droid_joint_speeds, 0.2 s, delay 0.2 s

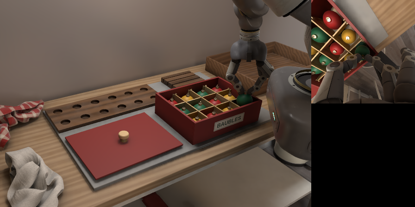R joints 5 52 -69 136 52 55 44, 181 -333 130, -11 1 -99, -99 2 11, 8, tips 0 -17 176, 30 110 168, 0 15 177, -30 110 168. Torso joints 816. Base. Camera 308 712 628, 15 -86 -49, -98 -19 3

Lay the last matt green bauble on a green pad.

[0.09, 0.09, 0.15, -0.01, 0.20, -0.07, -0.09, 1.00, 0.000, 0.000, 0.000, 0.000, 0.000, 0.000, 0.000, 0.000, 0.000, 0.000, 0.000, 0.000, 0.000, 0.000, 0.000, 0.00]
